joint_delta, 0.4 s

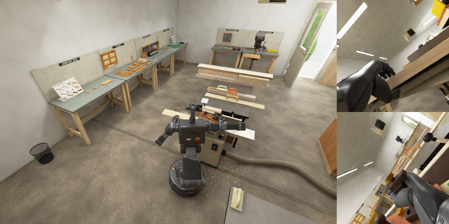R joints 60 103 -96 126 101 55 69, 416 -402 1009, 73 64 22, 65 -76 6, 0, tips 14 49 120, 22 48 125, 5 47 123, -13 47 122, -29 47 108. L joints 15 29 -33 101 65 11 -36, 548 94 824, 80 -42 -44, -39 20 -90, 43, tips 16 -21 124, 21 -77 125, 4 -80 125, -12 -81 121, -27 -83 109. Torso joints 230. Base. Camera -1254 297 2289, 80 -2 -59, -4 -100 -1

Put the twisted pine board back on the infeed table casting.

R500502502505506499502500t509538472i496472483m500490493r500501500l502500500 L543473486454494493507509t500507501i500497500m500499500r500501500l500500500 B500500500
